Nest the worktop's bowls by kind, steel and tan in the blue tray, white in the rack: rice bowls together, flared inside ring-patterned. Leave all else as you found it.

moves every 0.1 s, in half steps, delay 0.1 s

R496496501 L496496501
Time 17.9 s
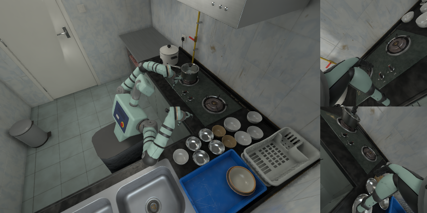C550 R531708394500600500583500556081t513490603i518589604m503589605e475704332 L525701477500600501417500444081t513510603i518411604m503410605e456681514

R496492499 L496492499
R495482498e499482498 L493480498e491480493
R492470496501500497500e492462495 L492468496501500497500e483460489
R490458497e484444491 L490456495e483450489
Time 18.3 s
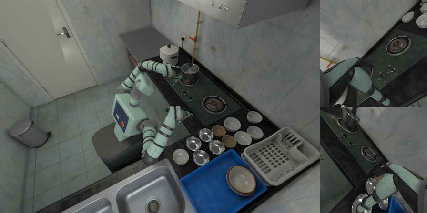C550 R530704394500600500583500556081t513490603i518589604m503589605e473700331 L525697476501600501417501444081t513510603i518411604m503410605e453676513

R490452497e485430495 L490450497e486450486
R496444499e486424497 L496444499e486448484
R498446501e489426498 L499446503e488452483
R499452503e492434495 L499454503e491456488
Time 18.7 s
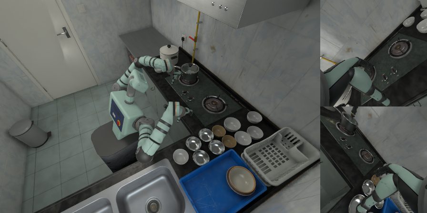C550 R529693393500600500583499556081t513490603i518589604m503589605e468684330 L524685476501600501417501444081t513510603i518411604m503410605e449664509

R498456501501500497500e495440493 L498460501501500497500e492458490
R498456501e495442493 L496458501e492458490
R496460501e500444494 L496460499e494462489
R496458501e500444494 L498460501e496462489
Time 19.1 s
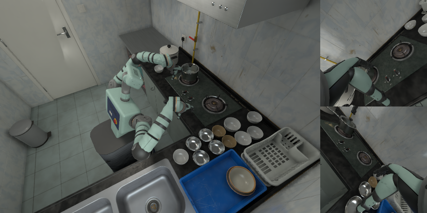C550 R529684393501600501583499556081t513490603i518589604m503589605e466671328 L524677476502600502417502444081t513510603i518411604m503410605e447654507

R498460501e502444493 L499460503e496462489
R498460501500500500500e502444493 L497460503e494462489
R498458501e502444495 L496460501e496464489
R499458503e503444497 L498458501e497466486
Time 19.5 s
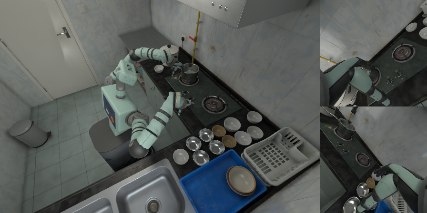C550 R530675393501600501583499557081t513490603i518589604m503589605e466659327 L524668476501600502417502444081t513510603i518411604m503410605e445645504

R498460501e503448497 L499460503498500501500e497466486
R498458501e503448497 L499460503e497466486
R499458503500500500500e505448496 L499462503e498468488
R499460503e506448498 L497462503e498468488
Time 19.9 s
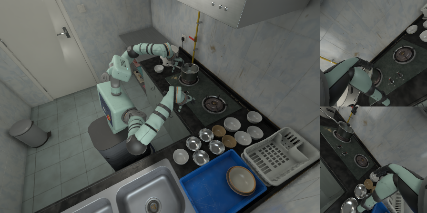C550 R530667394501600501583499556081t513490603i518589604m503589605e466647326 L525660476501600501417501444081t513510603i518411604m503410605e444637502

R499462503e506450498 L497462503e500470487
R499464503e504452499 L499466503500500500500e500474489
R499470503500500500500e503454497 L499474503e501476491
R499480503e504464499 L499484503e502486495
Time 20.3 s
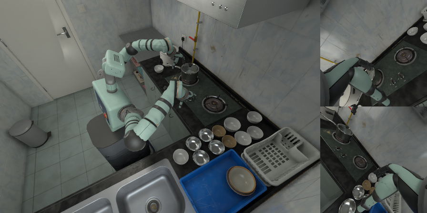C550 R530660394500600500583500556081t513490603i518589604m503589605e466636326 L525653476500600501417501444081t513510603i518411604m503410605e443630500

R499492503e503480501 L499492503
Re501496502 L499498503
R498496501500500500500
L496494501500500500500
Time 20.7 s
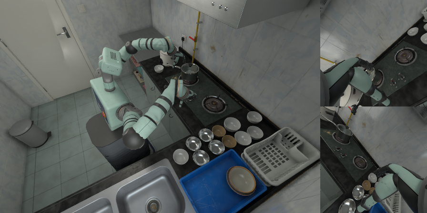C550 R531660394500600500583500556081t513490603i518589604m503589605e466634326 L526653477500600501417501444081t513510603i518411604m503410605e443630500

hold
Rt500502501i500498501m500497500 L494494500
R494492500t500508501i500492501m500492500 L489500506
Rt500511501i500489501m500488500e512508498 L483508519
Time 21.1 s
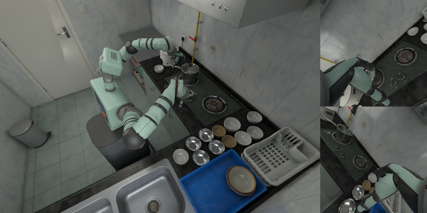C550 R531659394500600500583500556081t513493604i518586605m503586605e466633326 L525653477500600501417501444081t513510603i518411604m503410605e443629501

R496494501t500513500i500488500m500488500 L472520535
Rt500511500i500489500m500488500 L463530550
Rt500512500i500489500m500488500 L457532558
Rt500514500i500489500m500488500 L458530554
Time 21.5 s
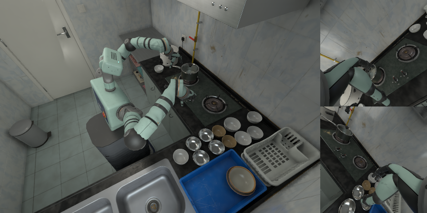C550 R531659394500600500583500556051t513507605i518570606m503571605e467634325 L518660487501600501417501444081t513510603i518411604m503410605e437630515

Rt500512500i500489500m500489500 L467522539
Rt501511498i500494499m500497499 L480512522
Rt500499500i500498500m500499500 L491504510
Rt500499500i500499500m500499500
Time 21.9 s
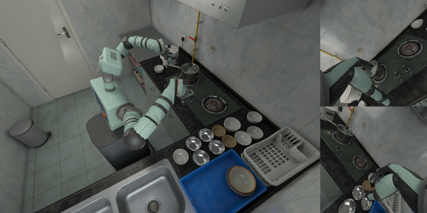C550 R531659394500600500583500556029t513520604i518561605m503563605e467634325 L514664493501600501417501444081t513510603i518411604m503410605e433632522

Rt501514497i500489498m500493499 L496496501
Rt500501500i500498500m500498500
Rt500509498i500494499m500497499
Rt499494502i500505501m500501501
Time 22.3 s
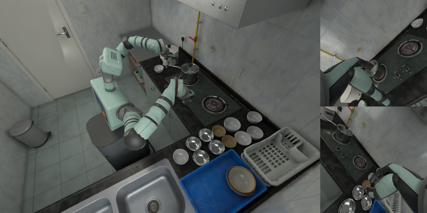C550 R531659394500600500583500556021t513524603i518556605m503559605e467634325 L514664493500600501417501444081t513510603i518411604m503410605e433632522

R496494499t499495501 L496494499
R494492500 L494492500
Rt500497500
hold
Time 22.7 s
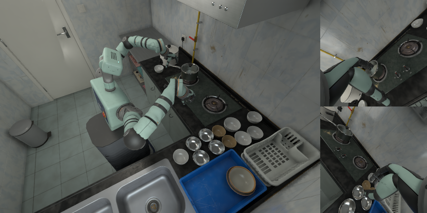C550 R530658394500600500583500556028t512519604i518560605m503559606e467634325 L514663493500600501417501444081t513510603i518411604m503410605e433631522

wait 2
R498498501
R506508506495500498500
R520526514490500497500
R535548521487500494500e555514512
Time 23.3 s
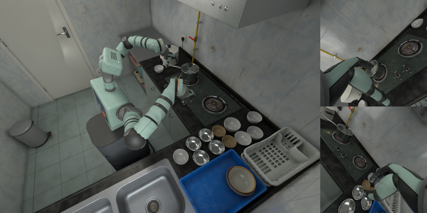C550 R532660395501600498583501556028t513519604i518560605m503559606e470634326 L514663493500600501417501444081t513510603i518411604m503410605e433631522

R549568529486498490500
R556584537487496488500
R559598545492496484500
R555610546500496481500
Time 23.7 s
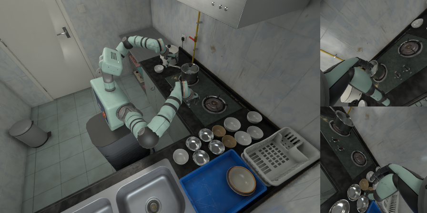C550 R544677402507599488582501558028t513519604i518560605m503559606e488644330 L514663493500600501417501444081t513510603i518411604m503410605e433631522

R546614545508496480500e573602508
R538612540515500477500e555618499
R530604525523506477500e533636490
R520592510528512477500e506638481
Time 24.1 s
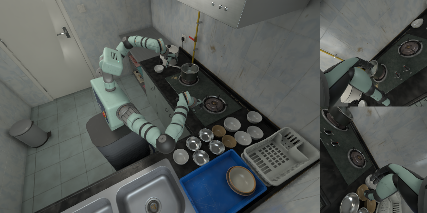C550 R555703411521598495580486558028t513519604i518560605m503559606e500668330 L514663493500600501417501444081t513510603i518411604m503410605e433631522

R513578489530518478500e481634477
R508564474529520479500e463624475
R506548464525522480500
R502532459519522482500
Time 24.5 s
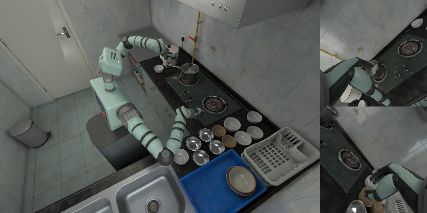C550 R559719408536593512583462541028t513519604i518560605m503559606e493694324 L514663493500600501417501444081t513510603i518411604m503410605e433631522

R498522460512518487500
R496514472507512491500
R497506486504508494500
hold
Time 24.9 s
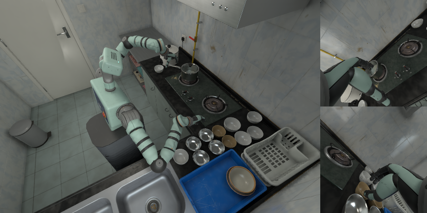C550 R560724401545588515583452528028t513519604i518560605m503559606e485703322 L514663493500600501417501444081t513510603i518411604m503410605e433631522

hold
R498496501
hold
hold
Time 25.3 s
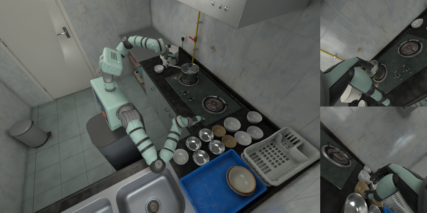C550 R560724401546588515583452527028t513519604i518560605m503559606e485704322 L514663493500600501417501444081t513510603i518411604m503410605e433631522

hold
B503503494
B509510481
B515517467
B521522455
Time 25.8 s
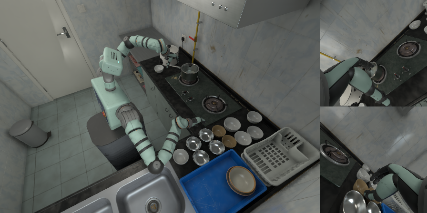C550 R559724396547587513585452522028t513519604i518560605m503559606e481704323 L518663491500600501414501449081t513510603i518411604m503410605e439632526

B526527445
B531531436
B534534430
B534535428
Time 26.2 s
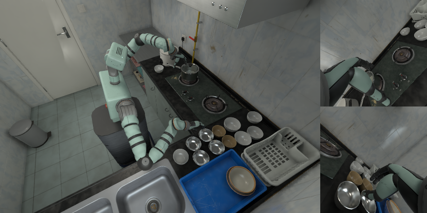C550 R555724386548588503587452506028t513519604i518560605m503559606e464704328 L533663487501600501406501466081t513510603i518411604m503410605e462632535

B534534429
B533533433
B529530439
B524526448
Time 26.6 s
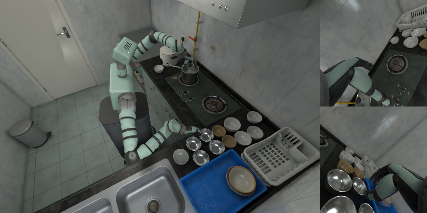C550 R549724375548588493587452488028t513519604i518560605m503559606e447704337 L548663479500600501401501486081t513510603i518411604m503410605e488631540

B519520459
B513514472
B506507487
hold
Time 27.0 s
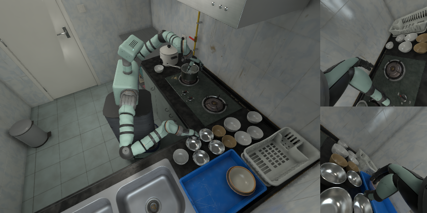C550 R545724371547588489585452480028t513519604i518560605m503559606e440704342 L554663474501600500400501495081t513510603i518411604m503410605e499631540

hold
hold
hold
hold
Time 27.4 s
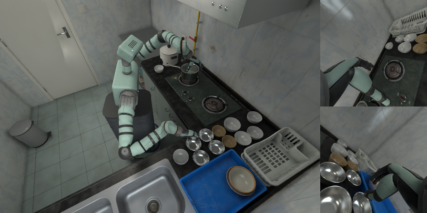C550 R545724370547587489585452480028t513519604i518560605m503559606e440704342 L553663473501600501400501495081t513510603i518411604m503410605e499631540

hold
hold
hold
R487496505
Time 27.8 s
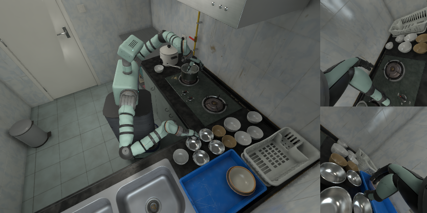C550 R545724371547588489585452480028t513519604i518560605m503559606e440704342 L553663474501600501400501495081t513510603i518411604m503410605e499631540

R476496511500498500500
R460504519500496500500
R445518524500494500500
R449538523500492500500
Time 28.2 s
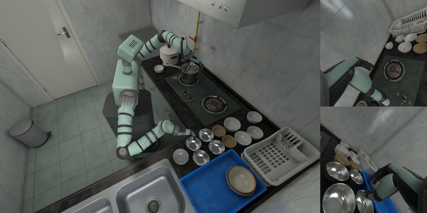C550 R537726374547588491586452482028t513519604i518560605m503559606e433705342 L553663474501600501400501495081t513510603i518411604m503410605e499631540

R460560519500490500500
R479568512500490500500
R494564506500492500500e484528514
R499548504e495518510
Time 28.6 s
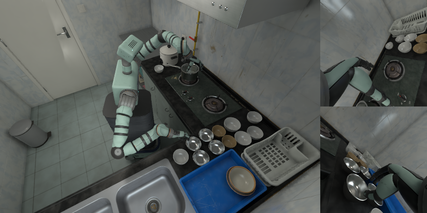C550 R532740377548587494587451488028t513519604i518560605m503559606e426713346 L553663474501600501400501495081t513510603i518411604m503410605e499631540

R501528502500498500500e500512506
R498510501e501506504
hold
R499494503
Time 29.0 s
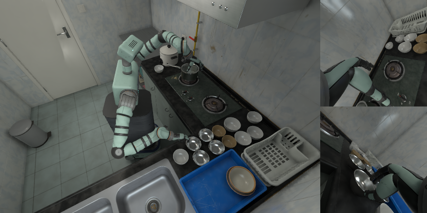C550 R532745377548587494587451489028t513519604i518560605m503559606e425714347 L553663474501600501400501495081t513510603i518411604m503410605e499631540

hold
R500500500t500503500i500497500m500497500
R503514501t500505500i500495500m500494500
R506530500i500495500
R508534499498498501500t500504500i500495500m500494500
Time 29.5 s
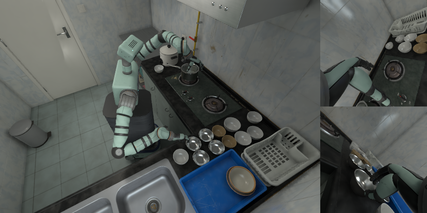C550 R533747377548587494587451489021t513522604i518556605m503555606e425717349 L553663474501600501400501495081t513510603i518411604m503410605e499631540

R506528500t500504500i500495500m500494500
R504518501500500500500i500495500m500494500
R503510501t500504500i500494500m500494500
Rt500504500i500494500m500494500
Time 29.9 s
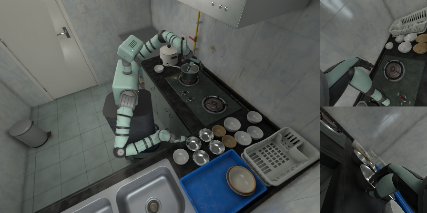C550 R535753376548588494587452490011t513526604i518550606m504548606e426720350 L553663474501600501400501495081t513510603i518411604m503410605e499631540

Rt500504500i500494499m500494499
Rt500504500i500494499m500496499
Rt500504500i500496500
Rt500503499i500499499
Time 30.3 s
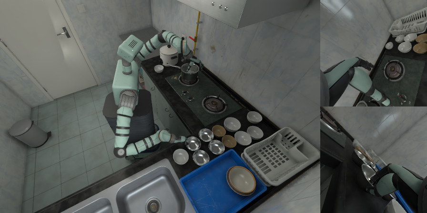C550 R535754376548588494587452490000t513530605i518544605m503543605e426720350 L553663474501600501400501495081t513510603i518411604m503410605e499631540

Rt501512495i499493496m500495497
Rt502521490i499488493m501492495
Rt503523489i499486493m501491495
Rt502521490
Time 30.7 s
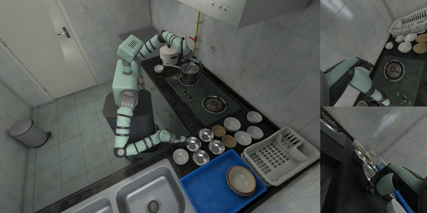C550 R535754376548588494587452490000t513533603i520542604m504543605e426720350 L553663474501600501400501495081t513510603i518411604m503410605e499631540

hold
hold
hold
hold
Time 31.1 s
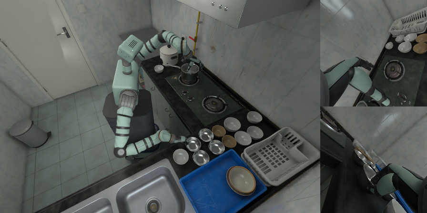C550 R535754376548588494587452490000t513534603i516542604m505542605e426720350 L553663474501600501400501495081t513510603i518411604m503410605e499631540

hold
hold
R498488505
R496478508
R496458501500502500500
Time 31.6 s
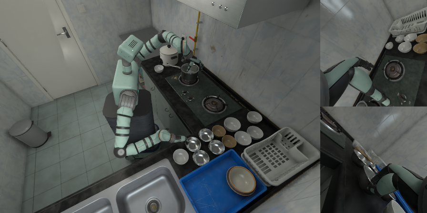C550 R535752377548588494587452490000t513534603i516543604m505542605e427719350 L553663474501600501400501495081t513510603i518411604m503410605e499631540

R498438490500504500500i501485493
R504430464500510500500e512454474
R511432441500518500500e512452474
R513446423499524498500e509466484
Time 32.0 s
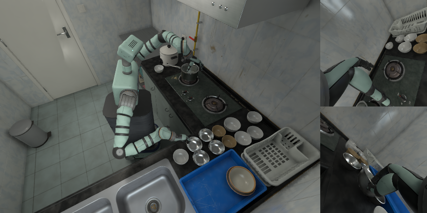C550 R536738369547588491586452483000t514534603i516543605m505542605e428710345 L553663474501600501400501495081t513510603i518411604m503410605e499631540

R515462412497526499500
R517472407498528501500
R517478407499532498500t501519491i500485491m499491495
R517486405499534498500e522506501
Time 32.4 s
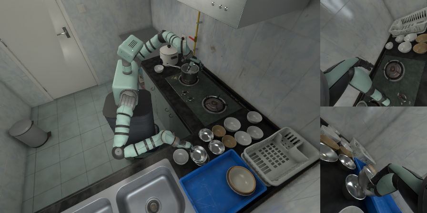C550 R540732349544588481580452465000t514534603i516543605m503542605e430707343 L553663474501600501400501495081t513510603i518411604m503410605e499631540

R517492405498534501500e527504499
R517494405498534501500t500519491i498486493m503494497e532508501
R517496405497534499500e537510504
R517500405497532499500t499519491m502492496
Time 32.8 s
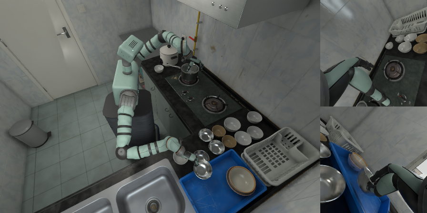C550 R544732327538588471569452446000t515534603i519543604m504542605e436707343 L553663474501600501400501495081t513510603i518411604m503410605e499631540

R517502405497530499500
R517504405497530499500m500490494
R517508407498528501500e553504506
R516516414498524501500e551500507
